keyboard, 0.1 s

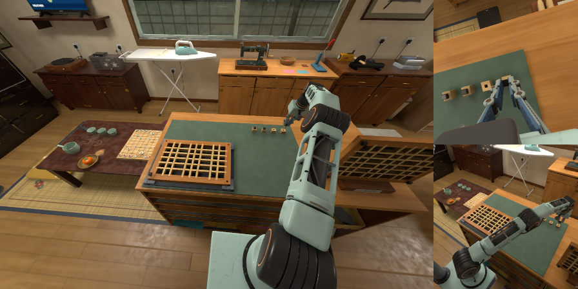R 455 596 730, 2 95 31, 100 0 -8, 15. Base. Head 5 48. Camera 695, 0 74 67, 100 0 0

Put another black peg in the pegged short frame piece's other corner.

> a5 r4 s1 x15
